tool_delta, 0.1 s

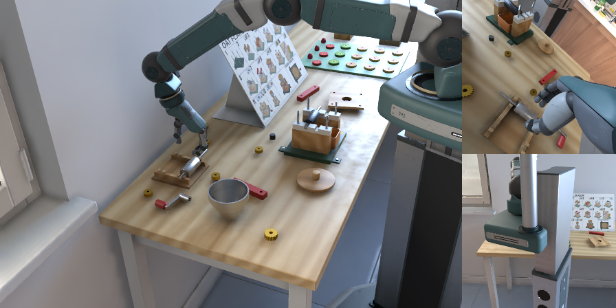R -150 746 1204, -24 95 20, 86 31 -41, 40, tips 15 20 124, 21 74 125, 4 74 125. Base. Camera 849, -3 54 84, 100 5 0

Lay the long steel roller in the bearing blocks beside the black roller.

R499510531500500499501t500500500i500500500m500500500 B500500500
